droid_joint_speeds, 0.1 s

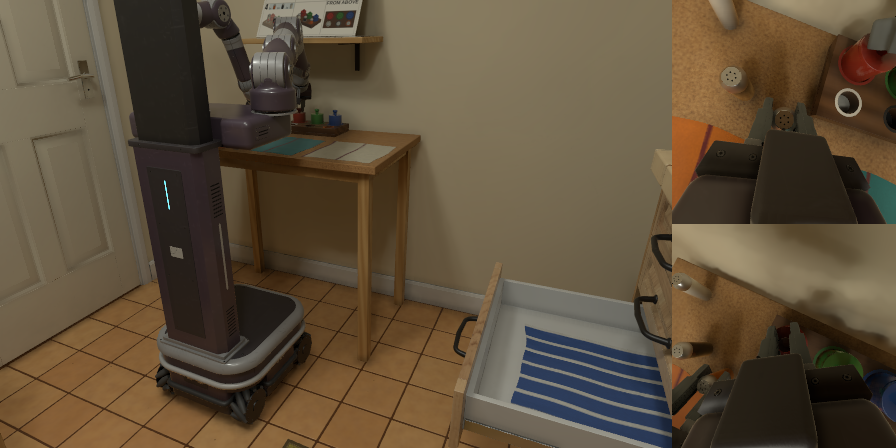R joints -22 72 -14 68 -151 -18 141, 680 96 869, 51 37 -78, 58 -81 0, 19. L joints -5 20 52 85 32 -19 -20, 558 182 826, 64 11 -76, 17 -99 0, 31. Torso joints 644. Base. Camera -1068 -939 1167, 83 41 -38, 44 -90 -2

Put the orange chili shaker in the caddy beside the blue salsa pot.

[0.00, -0.01, 0.00, 0.01, 0.00, 0.01, 0.00, 0.84, 0.00, -0.01, 0.01, 0.00, -0.01, 0.00, 0.01, 0.71, 0.001, 0.000, 0.000, 0.00]
